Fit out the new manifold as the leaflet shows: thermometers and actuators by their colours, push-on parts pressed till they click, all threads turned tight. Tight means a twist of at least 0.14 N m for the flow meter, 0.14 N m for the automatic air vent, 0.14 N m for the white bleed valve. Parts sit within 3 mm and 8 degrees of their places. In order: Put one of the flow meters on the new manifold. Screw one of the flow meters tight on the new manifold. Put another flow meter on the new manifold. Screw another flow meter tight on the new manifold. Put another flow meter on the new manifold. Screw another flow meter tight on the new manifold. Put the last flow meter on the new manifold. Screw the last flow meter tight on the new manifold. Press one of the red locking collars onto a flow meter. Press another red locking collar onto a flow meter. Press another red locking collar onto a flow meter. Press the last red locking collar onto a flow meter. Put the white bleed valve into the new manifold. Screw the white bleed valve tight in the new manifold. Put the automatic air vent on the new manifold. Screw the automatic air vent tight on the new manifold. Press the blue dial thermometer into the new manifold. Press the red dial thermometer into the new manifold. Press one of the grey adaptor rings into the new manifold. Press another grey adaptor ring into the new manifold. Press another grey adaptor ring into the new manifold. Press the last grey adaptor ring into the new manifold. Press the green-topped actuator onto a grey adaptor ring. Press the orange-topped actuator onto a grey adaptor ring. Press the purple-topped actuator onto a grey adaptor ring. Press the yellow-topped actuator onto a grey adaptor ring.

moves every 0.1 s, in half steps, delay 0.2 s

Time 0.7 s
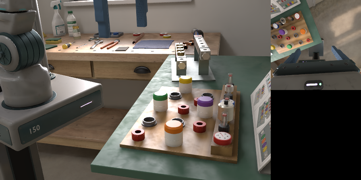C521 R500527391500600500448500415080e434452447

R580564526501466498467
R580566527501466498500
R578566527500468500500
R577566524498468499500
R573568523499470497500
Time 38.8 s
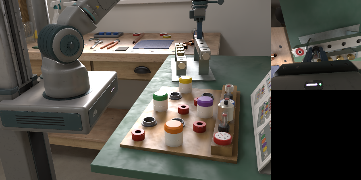C521 R571569577500600500459500409025e501493526

R500500500502618501505e482504523
R500500500500618500500
R500502500500614500500
R500502500500596500500
R501502498500570500500
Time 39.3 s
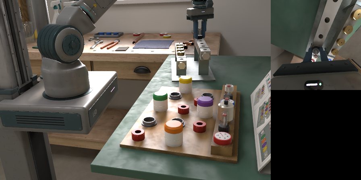C521 R571569577500600500401500488025e497494531

R500500500500540500500
hold
hold
hold
hold
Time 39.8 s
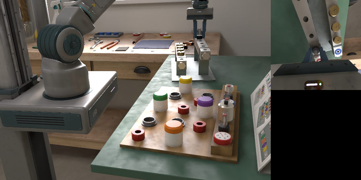C521 R571569577500600500405500530024e497495532

R500500500500500500512
hold
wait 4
R499488497
R499476493500498500500
R498474467500482500500
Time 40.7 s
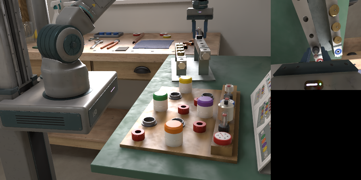C521 R571569577500600500405500530036e497495532

R497482436500464500500
R499488400500446500500
R495492377500432500500
R497494363500424500500
R495498360500422500500
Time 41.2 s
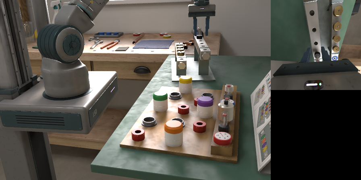C521 R571564562500600500400500501036e494482522

R495500360500422500500
R495502362498422499500
R495502362498422499500
R495504362500422500500
R497506361500422500500
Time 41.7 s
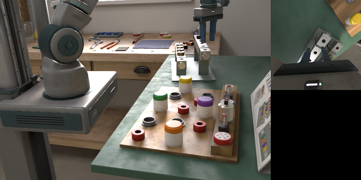C521 R570564526501600500422501437036e492469501

R497508361498422499500
R497510363497422501500
R495512362497422501500
R497514361500422500500
R497516363500422500500
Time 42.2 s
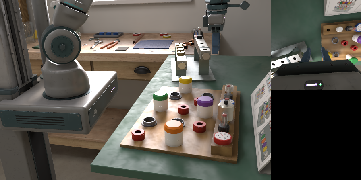C521 R569566490500600500481500402036e492464482

R496522369500426500500
R497526383498432499500
R497526415498452499500
R498524452498472499500
R500516483500488500500
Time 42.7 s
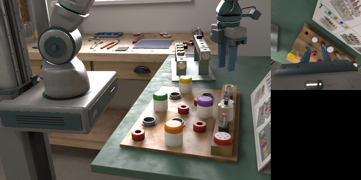C521 R568572457500600500544500410036e495465466

R500506496500496500500
hold
hold
hold
hold
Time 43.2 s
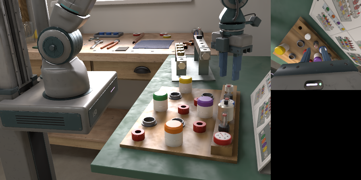C521 R568574453501600500551500414036e496466464

hold
R501516498
R501534498
R501560498
R502572501
R500564500
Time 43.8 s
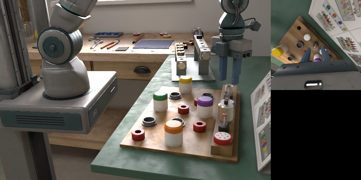C521 R568581453501600500551500414036e499469464

R500542500
R498520499
R500506500
hold
hold
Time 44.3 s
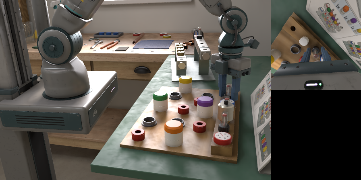C521 R568591453501600500551500414036e504473463

R500500500500500500463
hold
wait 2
R500498500
R500486500
R500472500
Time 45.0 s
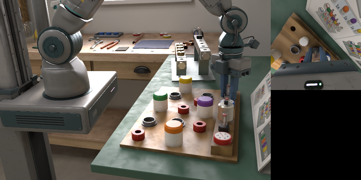C521 R568591453500600500551500414023e504473463

R498454499
R499444504500498500500
R500442528499488502500
R502446559499474502500
R504452592500462500500
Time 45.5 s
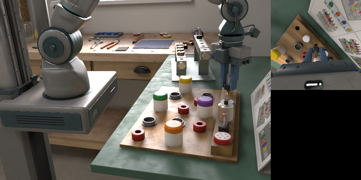C521 R568580455500600500554500416024e498468464

R503454611500454500500
R501458621500448500500
R501462623500446500500e487492542
R502468624500446500500
R503468626500448500500
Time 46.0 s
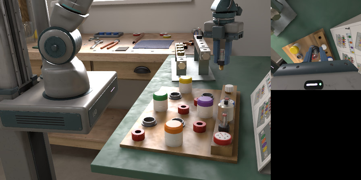C521 R569568482500600499583500445024e493464473

R502472626500448500500
R502472626500446500500
R502476626500446500500
R503478626502446501500
R503482626502446501500
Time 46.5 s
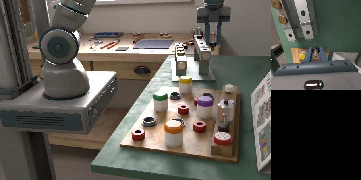C521 R569561515500600499599500490024e495466483

R503484626500446500500
R501488627500446500500
R501494627500446500500
R503506617503450499500
R503516605503456499500
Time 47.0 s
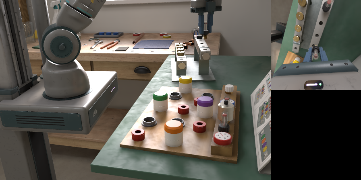C521 R570557548500600499592501538024e503476496

R502524570500470500500
R500526537500484500500
R500516511
R500504500
hold
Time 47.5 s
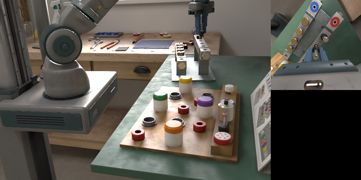C521 R570562565500600499581500559024e508484505

R500500500500500500500
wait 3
R500506500
R498514499
R498522499
R500522500
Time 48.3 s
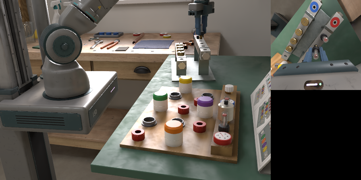C521 R570563565500600500581500559024e508485505

R501520498
R501516498
R500508500
R500504500
hold
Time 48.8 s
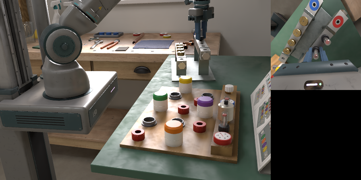C521 R570568565500600500581500559024e509486505

hold
R500504500500522500500
R500504500500550500500
R500504500500580500500
R500504500500602500500
R500504500500614500500
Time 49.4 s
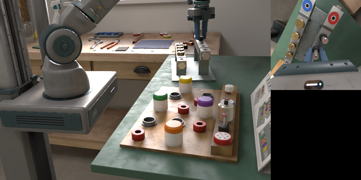C521 R570568565500600500595500531024e508485507

R500506500500616500500
R500506500500616500500
R500506500500616500500
R500506500500618500500
R500506500500618500500
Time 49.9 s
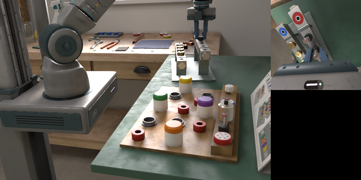C521 R570568565500600500576500435024e504484512

R500506500500616500500
R500506500500616500500
R500506500500616500500
R500506500500618500500
R500506500500618500500
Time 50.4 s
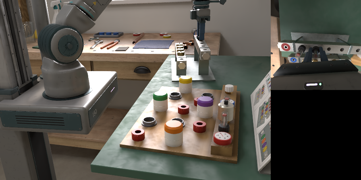C521 R570568564500600500483500401024e500484518

R500506500500616500500
R500506500500616500500
R500506500500618500500e482508529
R500506500500618500500
R500506500500612500500
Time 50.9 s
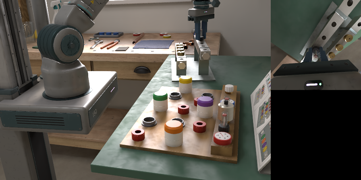C521 R570568564500600500407500464024e496485524

R500506500500594500500
R500506500500568500510
R500506500500534500509
R500506500500504500500
R500500500500476500500
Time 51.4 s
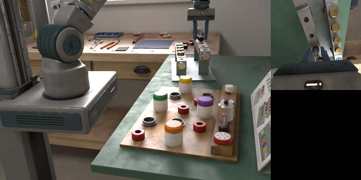C521 R570569564500600499406500533033e493487528

R500498500500450500500
R500498500500422500500
R500498500500400500500
R500498500500388500500
R500498500502386501500
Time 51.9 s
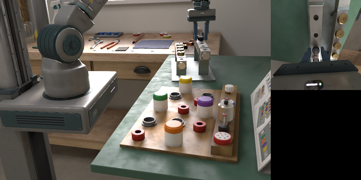C521 R570569564500600499402500482033e495486525

R501500498502386501500
R501500498500386500500
R500500500500386500500
R499498502500386500500
R500498500500386500500
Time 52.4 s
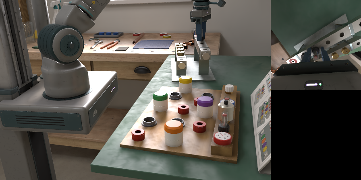C521 R570569565500600500465500406033e499484519

R501498498500386500500
R501500498500386500500
R500500500500386500500
R498500499500386500500
R498500499500386500500
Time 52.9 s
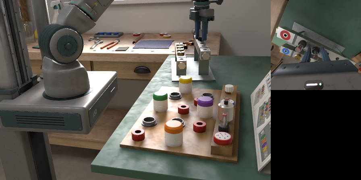C521 R570569564500600500561500421033e503484513

R501500498500386500500e510502485
R500500500500386500500
R499498502500386500500
R501498498500388500500
R501500498500408500500
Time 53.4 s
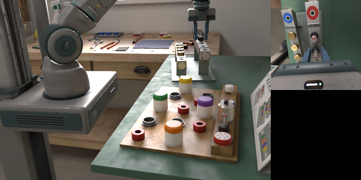C521 R570569565500600500599500512033e507485509

R500500500500434500500
R498500499500464500500
hold
R500500500
R500500500500500500488
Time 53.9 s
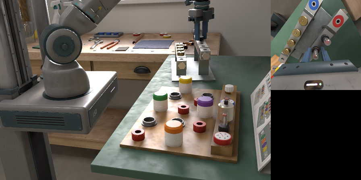C521 R570569564500600500581500559033e509486506

R500500500
hold
hold
hold
R500498500500500500496
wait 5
R500496500
hold
hold
R500496500500524500500
R500496500500550500500
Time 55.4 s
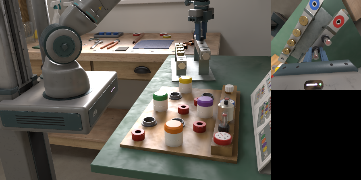C521 R570569564500600499581500559025e509486506

R500496500500580500500
R500496500500602500500
R500498500500614500500
R500498500500616500500
R500498500500616500500
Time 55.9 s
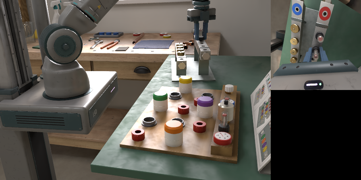C521 R570569564500600499600500501025e506485509

R500498500500614500500
R500498500500614500500
R500498500500616500500
R500498500500616500500
R500498500500616500500
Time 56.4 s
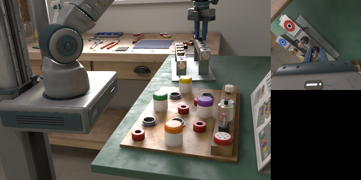C521 R570569564500600500552500415025e502484515

R500498500500616500500
R500498500500616500500
R500498500500614500500
R500498500500614500500
R501498498500616500500
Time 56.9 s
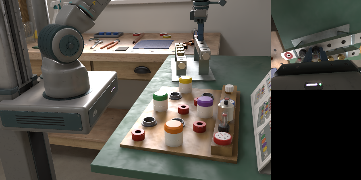C521 R570569564500600500453500412025e498484520

R501498498500616500500
R501498498500616500500
R500498500500612500500
R500498500500592500500
R500498500500566500510
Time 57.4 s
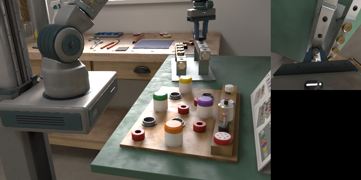C521 R570569565500600500400500495025e494486526

R500498500500532500508
R501500498500502500500
R501502498500474500500
R499500497500450500500
R498498499500422500500e506496491
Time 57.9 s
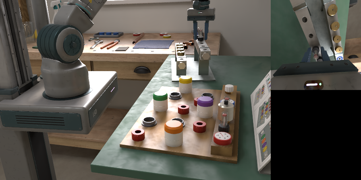C521 R570568564500600500405500530033e494486527

R500498500500400500500
R500500500500388500500
R501500498500386500500
R499500497500386500500
R500500500500386500500
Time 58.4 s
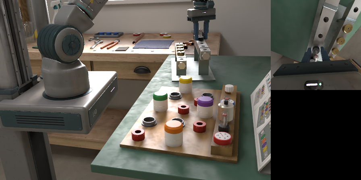C521 R570568564500600500412500453033e496485523

R500498500500386500500
R500498500500386500500
R500498500500386500500
R500500500500386500500
R500498500500386500500
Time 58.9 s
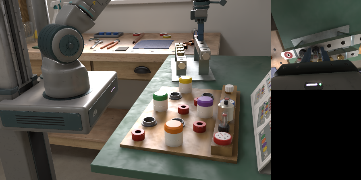C521 R570568564500600500494500400033e500484517

R500498500500384500500
R500498500500384500500
R501500498500386500500
R500500500500386500500
R498500499500386500500
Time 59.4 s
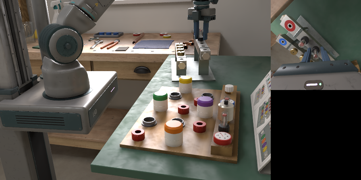C521 R570568565500600500583500444033e505484511

R498500499500386500500
R501500498500390500500
R501500498500408500500
R500500500500434500500
R498498499500464500500
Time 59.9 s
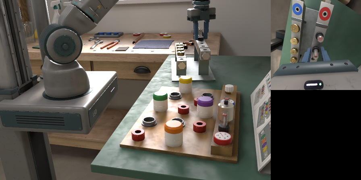C521 R570568564500600500592500539033e509486506

R500498500
hold
R500500500500500500489
hold
R500500500
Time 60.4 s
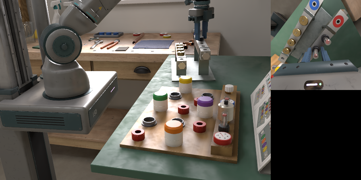C521 R570568564500600499581500559030e509486505

hold
R500500500500500500495
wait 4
R500502500
hold
hold
R500502500500524500500
R500502500500550500500
R500502500500580500500
R500502500500602500500
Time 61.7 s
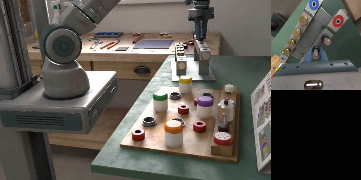C521 R570568564500600499587500550025e509486506

R500502500500614500500
R500502500500616500500
R500502500500614500500
R502502501500614500500
R502502501500616500500
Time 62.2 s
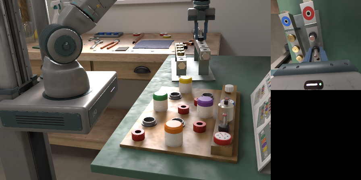C521 R570568564500600500592500461025e505484511

R502502501500616500500
R502504501500616500500
R502504501500616500500
R502504501500616500500e480502529
R502504501500614500500
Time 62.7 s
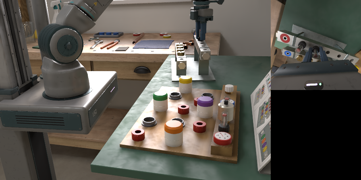C521 R570568564500600500513500401025e501484517

R502504501500614500500
R503504499500616500500
R501504498500616500500
R501504498500616500500
R501504498500616500500
